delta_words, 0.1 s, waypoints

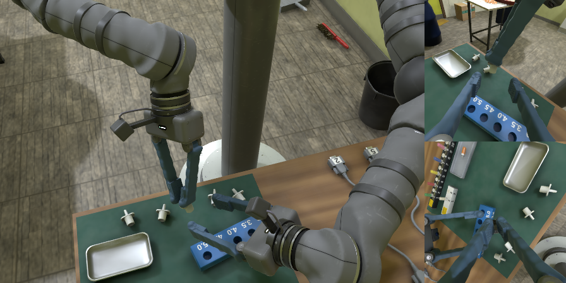R -59 584 343, 7 87 -48, -75 36 55, 5. L -11 609 317, -71 47 53, 60 1 80, 54. Camera 694, -1 78 63, 100 1 0

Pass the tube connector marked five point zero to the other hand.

R right 18 down 9 near 33 tipaway 7 ccw 2 tipleft 7 open 1 L right 52 up 22 near 8 tipaway 0
